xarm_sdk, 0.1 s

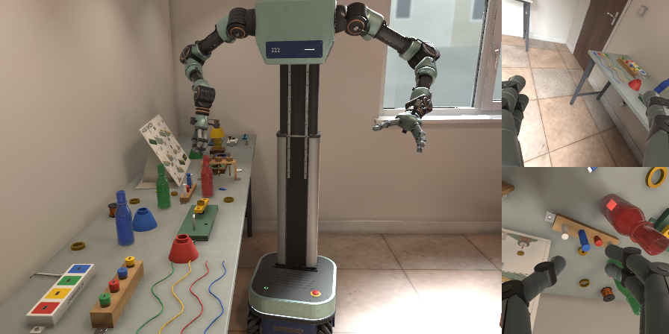R 261 -387 178, 28 -10 -95, 75 64 15, 44, tips 0 -31 145, 12 30 147, -12 30 147. L 467 382 301, 88 -37 -29, -28 -91 32, 126, tips 0 75 145, 12 -74 147, -12 -74 147. Base. Camera 1788 203 577, -93 -22 -28, -22 97 -2
right.set_servo_cartesian([261.3, -386.7, 178.2, 171.1, 15.0, 128.1])
right.set_gripper_position(295)
right.move_thumb(0.0, -30.9, 145.5)
right.move_index(11.5, 29.8, 146.9)
right.move_middle(-11.5, 30.0, 146.5)
left.set_servo_cartesian([467.5, 381.8, 300.6, 132.9, -64.5, 27.0])
left.set_gripper_position(850)
left.move_thumb(0.0, 75.1, 145.4)
left.move_index(11.5, -74.1, 146.5)
left.move_middle(-11.5, -74.1, 146.5)
base.move(0.0, 0.0, 0.0)

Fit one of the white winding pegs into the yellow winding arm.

right.set_servo_cartesian([250.6, -401.7, 143.4, 175.0, 16.8, 145.0])
right.move_thumb(0.0, -30.9, 145.2)
right.move_index(11.5, 29.7, 147.0)
right.move_middle(-11.5, 30.0, 146.6)
left.set_servo_cartesian([466.9, 382.3, 300.7, 132.9, -64.4, 27.1])
